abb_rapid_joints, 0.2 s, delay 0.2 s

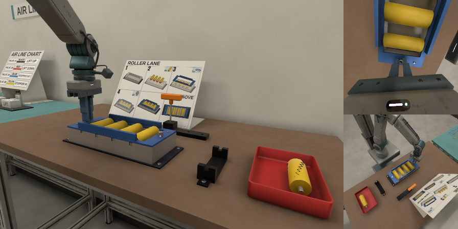R joints -25 14 -6 109 2 57 99, 475 151 71, 0 0 -100, -99 -17 0, 11. Torso joints 393. Base. Camera -3 -352 239, 90 38 -24, 39 -92 2
MoveAbsJ [-25.4,14.0,-6.3,109.1,1.8,57.1,98.6], vmax, fine, tool0;
g_MoveTo 10.8;
Set_torso [393.1];
Set_base [0.0,0.0,0.0];

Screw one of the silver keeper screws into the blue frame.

MoveAbsJ [-23.9,14.0,-4.6,109.1,1.3,57.0,87.4], vmax, fine, tool0;
g_MoveTo 25.6;
Set_base [0.1,0.0,0.0];
